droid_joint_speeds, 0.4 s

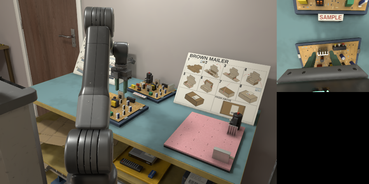R joints -35 53 57 0 70 39, 615 315 80, 0 0 -100, -7 -100 0, 47. Torso joints 391. Base. Camera -286 -362 568, 77 49 -41, 54 -84 3

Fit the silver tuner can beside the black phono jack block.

[0.13, -0.22, 0.34, 0.00, -0.12, 0.17, 0.71, 0.000, 0.000, 0.000, 0.000]
